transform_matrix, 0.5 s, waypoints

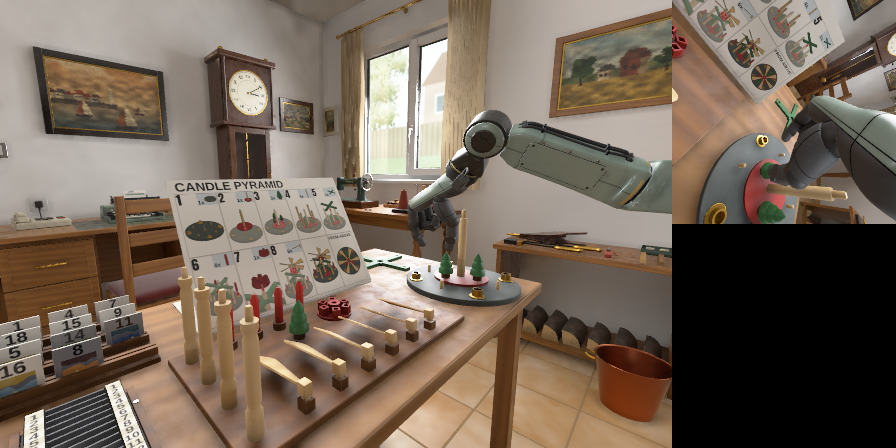R 474 263 118, 12 -29 -95, 92 39 0, 29, tips 20 22 148, 20 89 150, 8 52 89, -14 48 79. Camera -105 724 273, 92 -35 -16, -35 -94 -1
matrix: -0.374 0.919 0.122 0.474 0.874 0.393 -0.286 0.263 -0.311 0.000 -0.950 0.118; gripper: 0.029; thumb: 0.020 0.022 0.148; index: 0.020 0.089 0.150; middle: 0.008 0.052 0.089; ring: -0.014 0.048 0.079

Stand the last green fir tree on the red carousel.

matrix: 0.048 0.999 -0.002 0.420 0.999 -0.048 0.012 0.432 0.012 -0.003 -1.000 0.109; thumb: 0.020 0.022 0.149; index: 0.020 0.090 0.150; ring: -0.014 0.048 0.080
